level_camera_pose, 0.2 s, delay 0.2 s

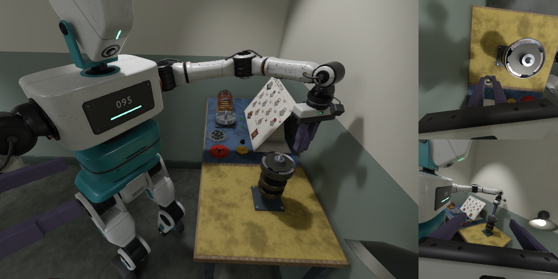R -229 247 199, 76 7 65, 65 -14 -75, 128. L 333 436 530, 1 100 0, -97 0 -22, 21. Base. Camera 649, 1 61 79, 100 -1 0
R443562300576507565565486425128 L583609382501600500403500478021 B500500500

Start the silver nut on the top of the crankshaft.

L575596377500600500447500415000
